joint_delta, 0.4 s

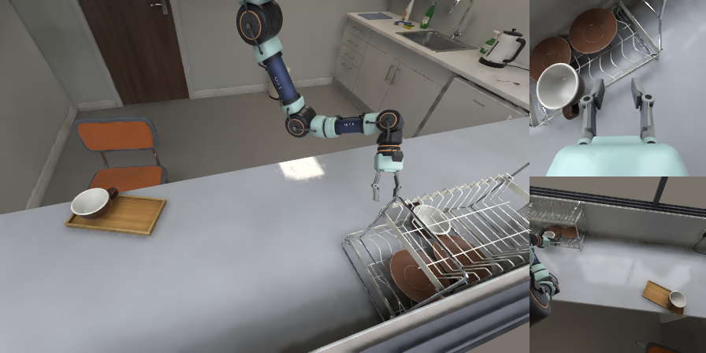R joints -42 27 89 -40 -89 -117, 521 265 146, 69 -24 -68, -46 -88 -15, 45. Torso joints 337. Base. Camera 833 -256 710, -64 24 -73, 30 95 4

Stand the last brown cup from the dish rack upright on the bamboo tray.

R469607316507573539500
